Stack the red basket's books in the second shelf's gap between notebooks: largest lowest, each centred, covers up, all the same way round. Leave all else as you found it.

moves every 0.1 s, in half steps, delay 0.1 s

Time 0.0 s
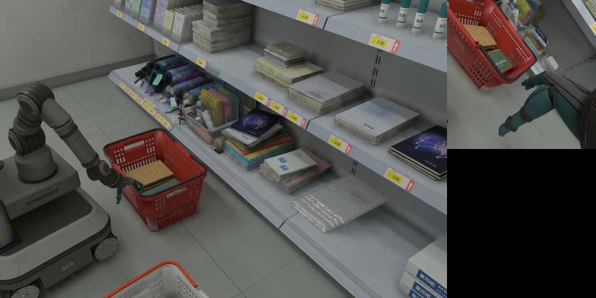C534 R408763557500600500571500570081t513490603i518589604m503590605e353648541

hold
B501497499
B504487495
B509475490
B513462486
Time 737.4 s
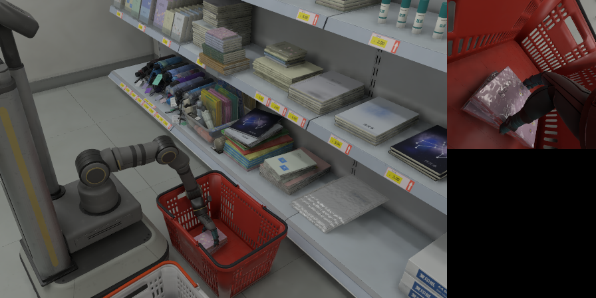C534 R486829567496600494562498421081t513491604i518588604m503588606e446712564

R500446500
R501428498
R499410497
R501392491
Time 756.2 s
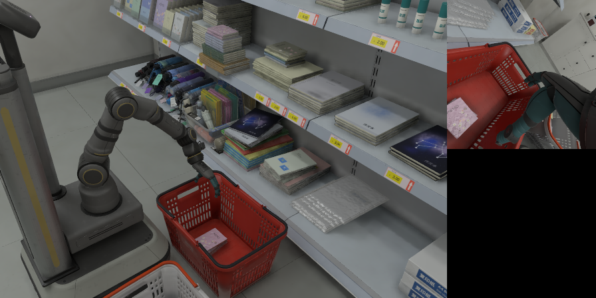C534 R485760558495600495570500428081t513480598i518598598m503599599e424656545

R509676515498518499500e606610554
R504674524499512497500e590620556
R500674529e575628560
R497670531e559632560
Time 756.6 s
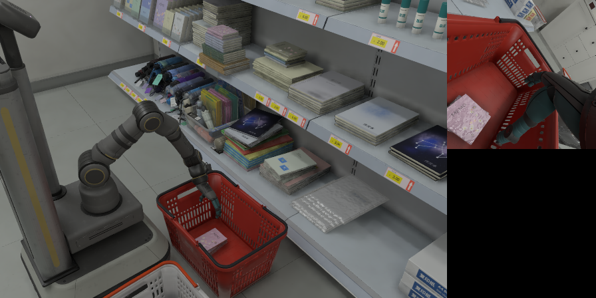C534 R487788561495600495563499422081t513480598i518598598m503599599e440675553

R497658531e545632555
R496644528e530624546
R496620524e519610536
R498596518499498497500e510588525
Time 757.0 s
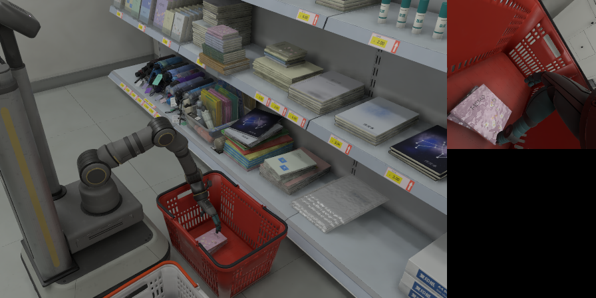C534 R486812566495600495563499422081t513480598i518598598m503599599e446695561

R498562511e505558515
Re502532508
R501512503500500500500
hold
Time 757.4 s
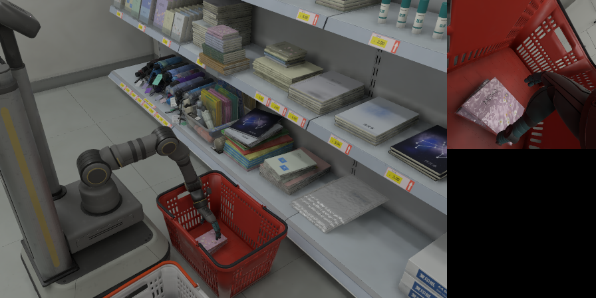C534 R486820567496600494563498423081t513480598i518598598m503599599e447702563

hold
R500498500
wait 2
R500498500
hold
R498498499
hold
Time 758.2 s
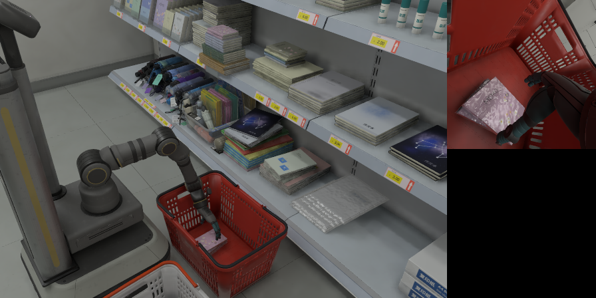C534 R486820567495600494563498422081t513480598i518598598m503599599e447702563

hold
hold
R499518502t500502501i500499501m500498501
R499538502i500499500m500499500
R499554502500502500500t500510504i500495502m500497501
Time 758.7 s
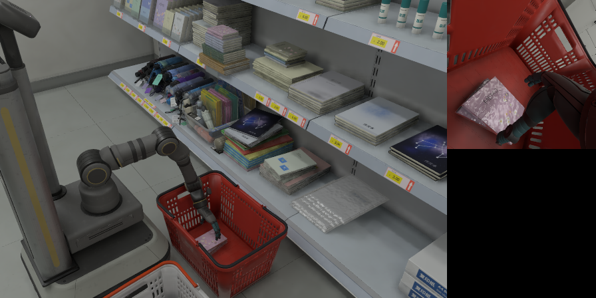C534 R486822567496600494563498422081t513481598i518598599m503598600e447704563

R499556502t500502501i500500501m500501500
R500550500t500507503i500496502m500498501
R500540500t501515504i500489504m500494502
R500532500t500498499i500498501m500499500
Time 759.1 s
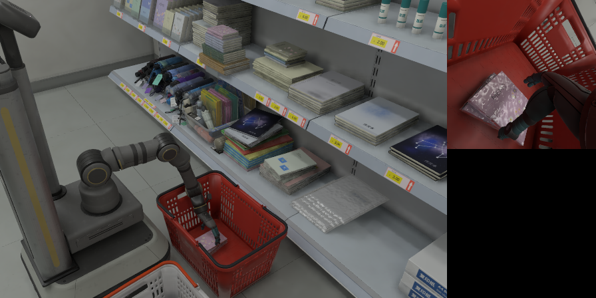C534 R486829567495600494562498422081t512488601i518594601m503597600e447712565

R498528499t500503501i500497502m500498501
R500518500t500488496i500507498m500503500
Rt500492497i500505498
hold
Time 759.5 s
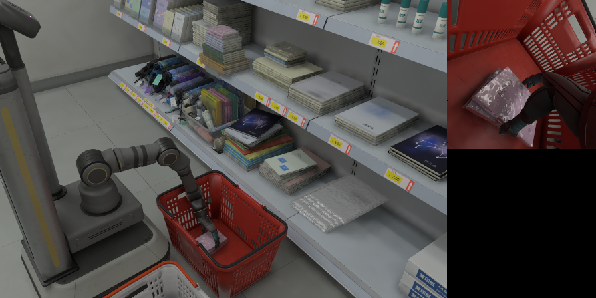C534 R486833567495600494562498422081t513487601i518594602m503596601e447716565

Rt500501501i500496502m500498501
Rt500508505i500489505m500492504
Rt500511505i500487504m500488504
Rt500512503i500488502m500488502
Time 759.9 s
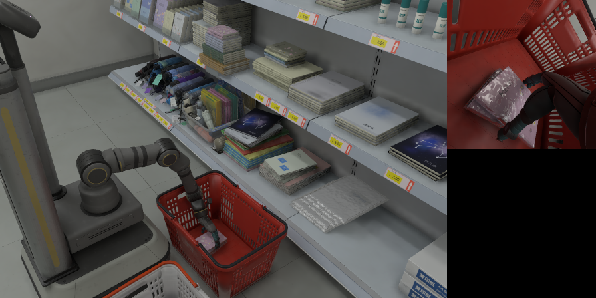C534 R486834567496600494562498422081t513488603i518588604m503590605e446716565

Rt500502501i500503499m500490501
Rt500506502i500495502m500499501
R500500500t500517504i500487503m500497501
Rt500528505i499480503m500493501
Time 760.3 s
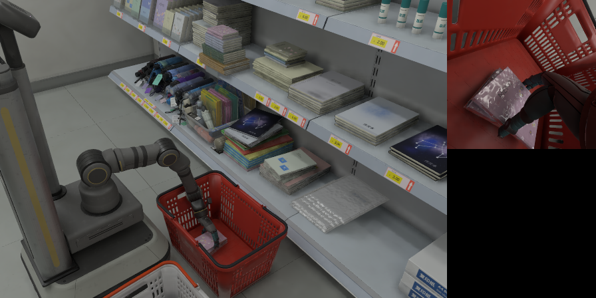C534 R486833567496600494562498422081t512489603i518586605m503586606e446716565

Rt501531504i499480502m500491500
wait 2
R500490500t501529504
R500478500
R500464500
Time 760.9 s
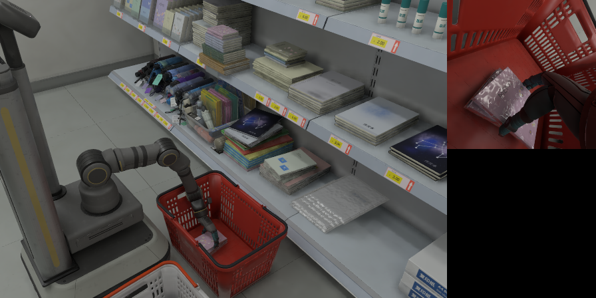C534 R486833567495600495562499422081t512489603i518585605m503586605e447715565

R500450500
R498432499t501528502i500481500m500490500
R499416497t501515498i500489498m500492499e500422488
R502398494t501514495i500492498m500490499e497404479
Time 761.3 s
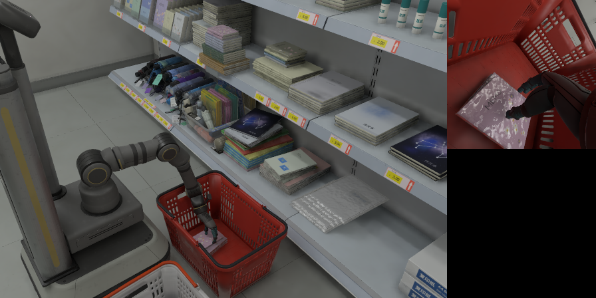C534 R486825567496600494563498422039t513519607i517564606m503576605e447705564

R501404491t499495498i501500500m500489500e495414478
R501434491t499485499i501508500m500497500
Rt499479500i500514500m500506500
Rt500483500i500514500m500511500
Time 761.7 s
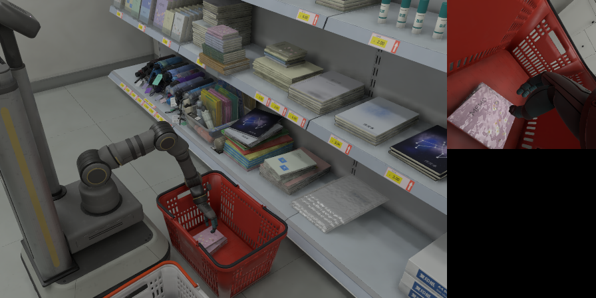C534 R486811566496600494563498422043t513513604i518568605m503568605e446694562

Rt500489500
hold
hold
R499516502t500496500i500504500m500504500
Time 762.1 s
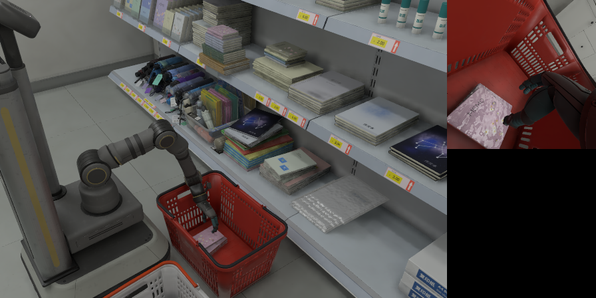C534 R486811566496600494562498422062t513502604i518577605m503577605e446694561

R498536503502498501500t500491500i500509500m500509500
R497558508502496501500t500487498i500513498m500514499
R496570509502496501500t500484494i500515494m500517496
R496570509502496501500t501484492i500516491m500517493
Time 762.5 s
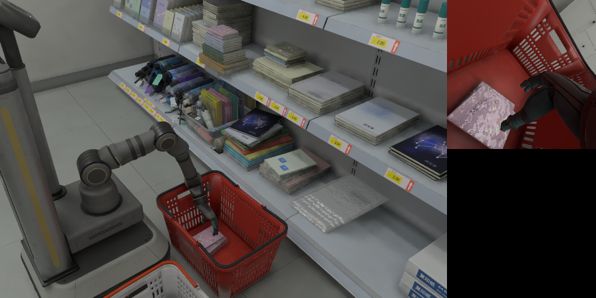C534 R485817567495600495563499423081t513491604i518588604m503588605e447700563

R497562508502496501500t500483490i500517489m500517489
R498542506t499487491i500515490m500512491
R499524502t500493494i500511491
Ri500508493
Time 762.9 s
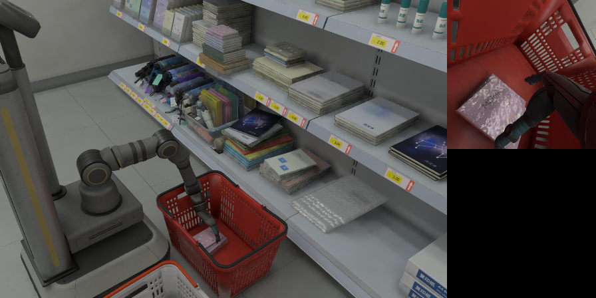C534 R485826568494600495565500424081t512472593i518604596m503607594e447708565

R500502500i500505494
Rt500499499
hold
R500502500i500499500
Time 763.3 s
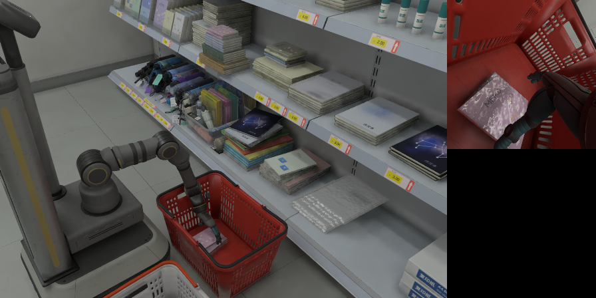C534 R485826568495600495565500424081t513471591i518610591m503608593e447708565

R499518502
R498536503
R496546502
R499544502
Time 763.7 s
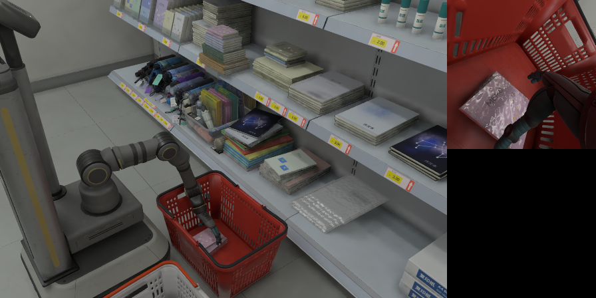C534 R485831568494600495565500424081t513471591i517608592m503608593e446712565

R501538498
R505530496e500534496
R509518489e505522489
R513510484
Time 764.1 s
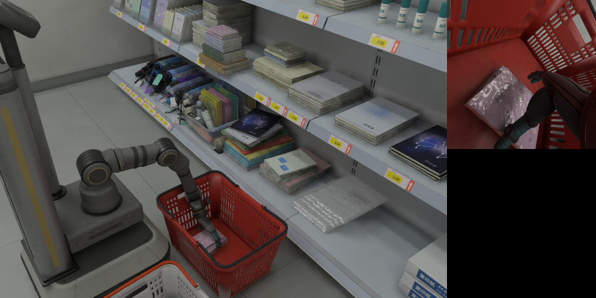C534 R485836568494600495565500424081t513470591i517608592m503608593e446718565

R517502480
R517502478
R514502483
hold
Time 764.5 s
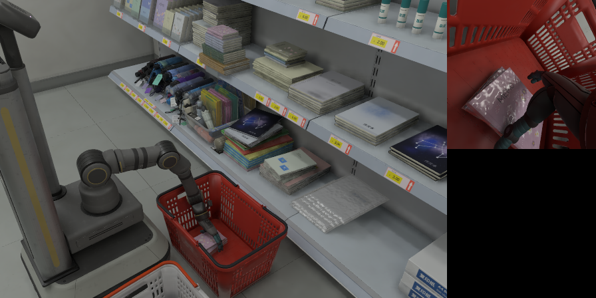C534 R488836565494600496565500424081t513470591i517608592m503608593e447718563

hold
hold
hold
R496498502498502499500i500496503m500498502
R493494507i500491507m500492506
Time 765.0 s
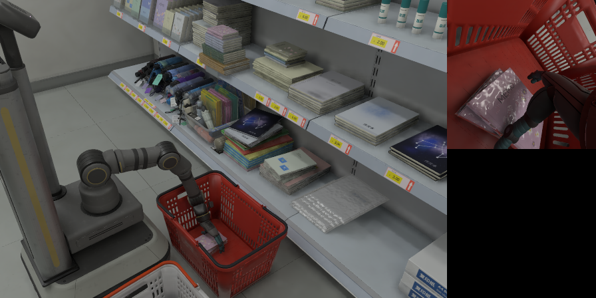C534 R488836564494600496565500424081t513470590i517607592m503608593e447718563

R488492511498504499500i500492506m500493506
R489490514498504499500t500505504i500498500m500501499
R489488514498504499500t500509506i500497500m500500499
R490488512498504499500t500501501i500497502m500497502
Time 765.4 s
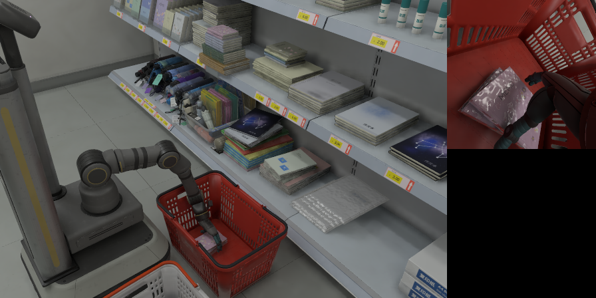C534 R487835566495600495563499423081t513473593i517600597m503604596e447717564

R492492509t500504503i500499502
R495496504498502499500t500502502i500499502m500496504
Ri500497502m500496503
Rt500504502i500494503m500494503
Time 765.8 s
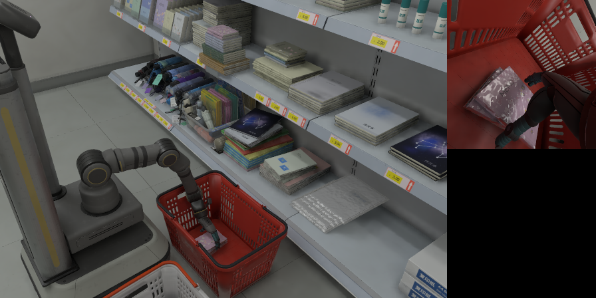C534 R485834567495600494562498422081t513478597i517599599m503600600e446716565

Rt500509505i500490505m500489505
Rt500511506i500489505m500488504
Rt500509505i500490504m500489503
Rt500506503i500502499m500490501
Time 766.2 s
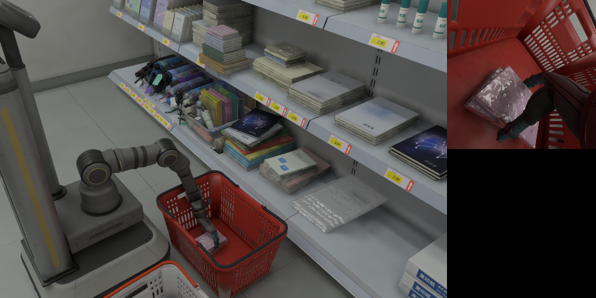C534 R485834567496600494562498422081t513486602i517588604m503588605e446716565

Rt500507502i501500500m500498500
Rt500517504i500493502m500496501
Rt501527504i500485503m500491501
R500500500t501527503i499485503m500489501
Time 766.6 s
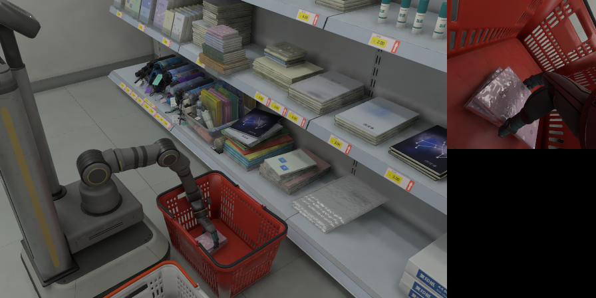C534 R485834567495600494562498422081t513490603i518587604m503587605e446716565

Rt501530504i499480504m500483500
Rt501531504
hold
Ri500481503m501485499
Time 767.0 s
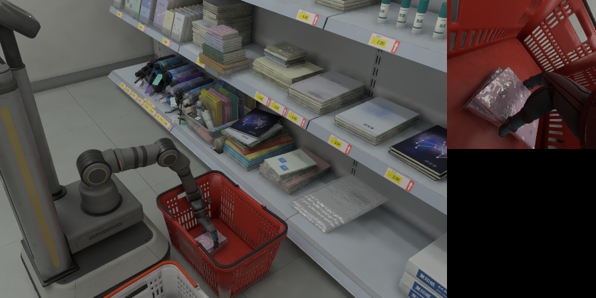C534 R486834567496600494562498422081t512488603i518586605m503585606e446716565

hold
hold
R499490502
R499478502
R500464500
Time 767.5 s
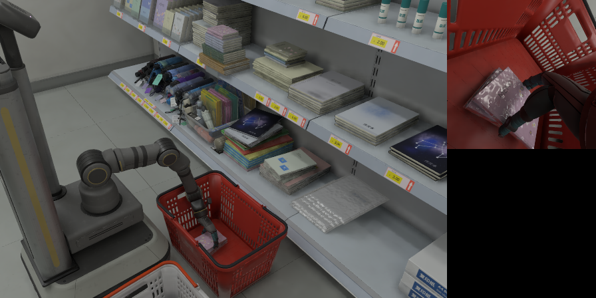C534 R485832567495600494562498422081t513489603i518585605m504584605e447715565

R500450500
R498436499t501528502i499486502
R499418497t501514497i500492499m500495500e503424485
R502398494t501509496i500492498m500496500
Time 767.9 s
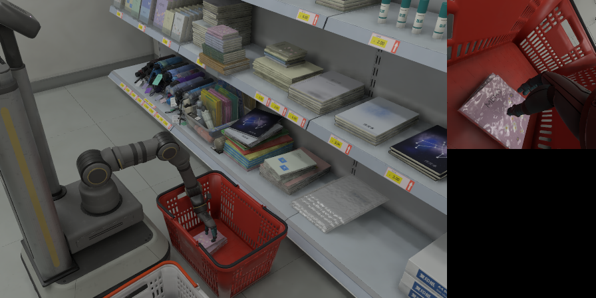C534 R485823567496600494562498422033t513523607i517567608m504571605e447706564

R501404491t499490498i501500498m500496501
R501434491t499481499i501509498m500503500
R500466496t499477500i500514499m500509500
hold
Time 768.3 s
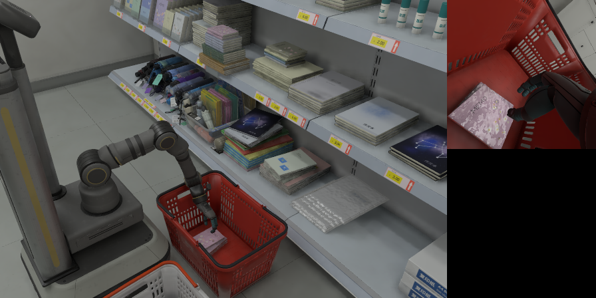C534 R486811566496600494562498422050t513509605i518571606m504572605e446695562

R500496500i500506500
hold
R500500500m500501500
R500512500t500494500i500506500m500507500
R501530503t500489499i500511499m500512500
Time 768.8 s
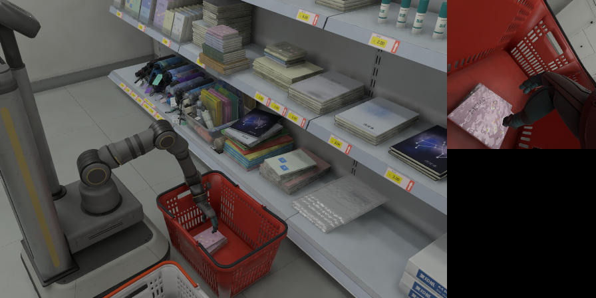C534 R486811566496600494562498422064t513501605i518577606m504577605e446695562

R500554504502498501500t500485496i500515496m500516498
R497570508t500484493i500516493m500517494
R497576508503498502500t501483491i500517490m500515492
R497570508t500485490i500515490m500515490
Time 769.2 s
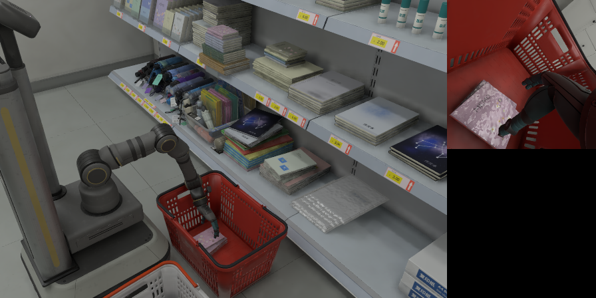C534 R485819567495600494563499422081t513483600i518596601m504596602e447703564

R500552504i500510492
Rt499495495m500506495
Rt500498498
hold
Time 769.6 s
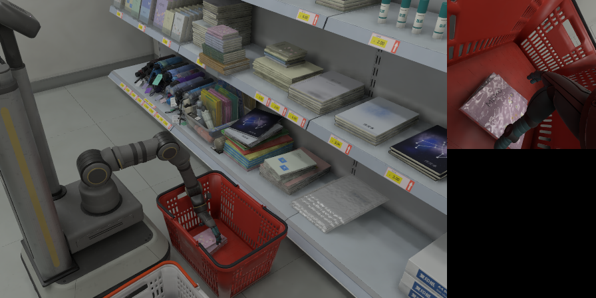C534 R485827568494600495563500422081t513471591i518608591m504609593e447709564

R500500500
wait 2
R500512500
R499530502
R499542502
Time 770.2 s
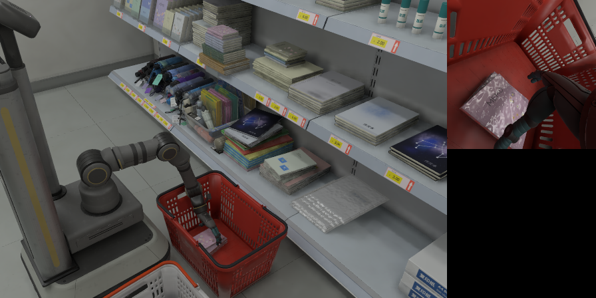C534 R485828568494600495563500422081t513471591i518608591m504609592e447711565

R498542499
R502534497
R504528493e501528491
R509518489
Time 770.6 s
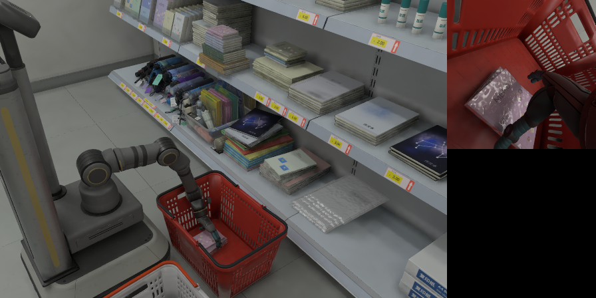C534 R485834568494600495563500422081t513471591i518608591m504609592e446717565

R513510484
R516504479
R517502478
R515502481
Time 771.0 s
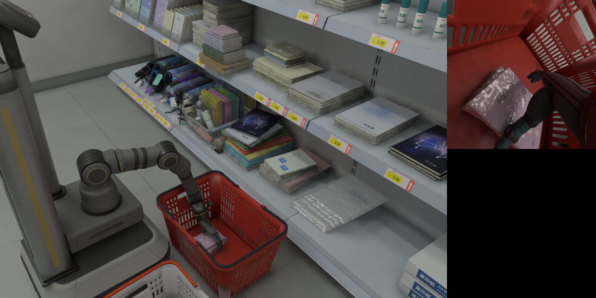C534 R487836565494600496563500422081t513470591i518608591m504609592e447718563

hold
hold
hold
hold
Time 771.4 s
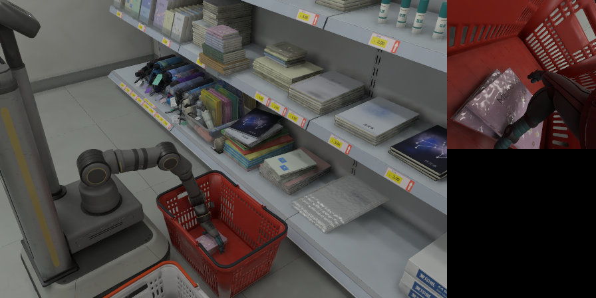C534 R489836563494600496563500422081t513470591i518608591m504609592e448718562

R496498502i500499501m500499501
R493494507498502499500i500494505m500493505
R490492512i500488509m500488509
R489490514498504499500t500502501i500499500m500501499
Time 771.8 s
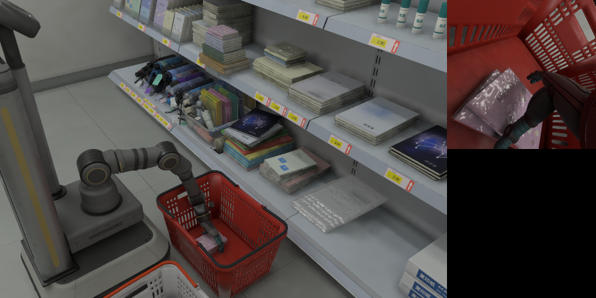C534 R488836564494600495562500422081t513470591i518601597m504601599e447718563

R487488516498504499500t500509506i500498500m500500499
R487488513t500502502i500497502m500497502
R492490509498502499500t500505504i500497502m500496503
Rt500507505i500497502m500496503
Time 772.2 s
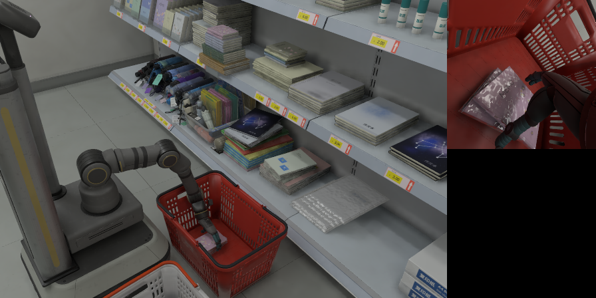C534 R486834566495600495561499421081t513475595i518599598m504601599e447716564

Rt500504503i500497503m500496503
Rt500503502i500495504m500494504
Rt500507504i500489506m500490505
Rt500510505i500486505m500488504
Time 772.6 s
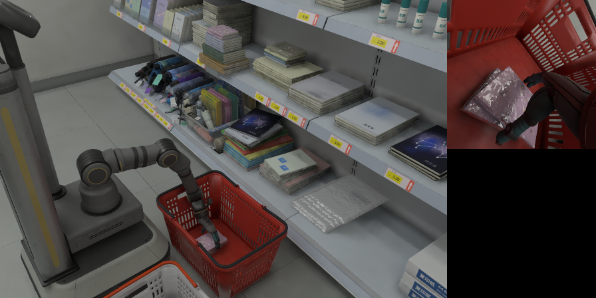C534 R486834566495600494561499421081t513483600i518591603m504592604e447716564

Ri500487503m500488502
Rt500507503i500502499m500490501
Rt500502501i500496501m500499500
Rt500510503i500491503m500498501
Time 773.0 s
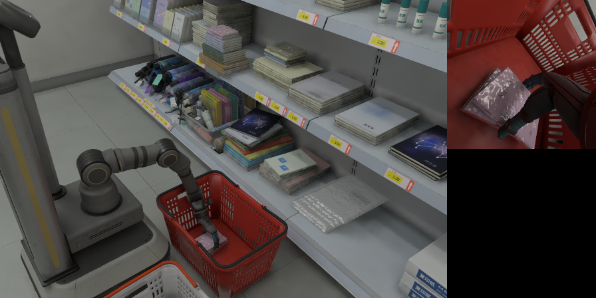C534 R486834566495600494561499421081t513486602i518587604m504585605e447716564

Rt500518504i499485503m500495501
Rt501522504i499485502m500493501
Rm500493500
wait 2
R500498500
